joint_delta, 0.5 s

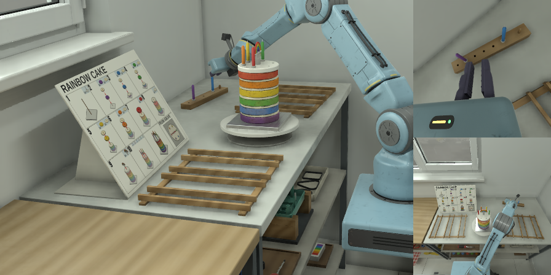R joints 36 39 8 84 -43 -1 -140, 696 -379 112, 75 -38 -54, -48 -88 -4, 15. Torso joints 338. Base. Camera -19 1576 570, 35 -88 -31, -94 -35 -5

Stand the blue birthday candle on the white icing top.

R489574386462625293486500 B500500500
